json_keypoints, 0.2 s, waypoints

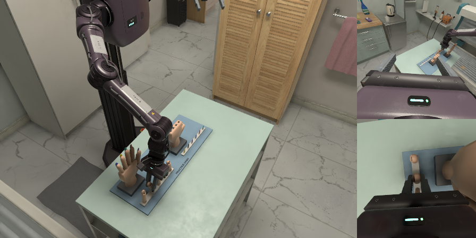R 542 -507 72, -1 -34 -94, -100 4 0, 20. L 416 217 518, 64 -65 -41, -69 -72 5, 110. Base. Camera 968 -987 1107, -36 60 -71, 86 52 0
{"right": {"points": [543.9, -465.9, 184.5, 562.3, -507.8, 71.8, 522.6, -506.3, 71.8]}, "left": {"points": [338.6, 294.3, 567.4, 371.1, 170.0, 521.3, 460.9, 263.7, 515.1]}, "base": [0.0, 0.0, 0.000]}

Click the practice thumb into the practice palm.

{"right": {"points": [535.8, -458.0, 197.6, 544.2, -499.4, 84.8, 524.1, -498.7, 84.9]}, "left": {"points": [338.3, 294.1, 567.6, 370.7, 169.9, 521.5, 460.6, 263.6, 515.2]}, "base": [0.0, 0.1, 0.000]}
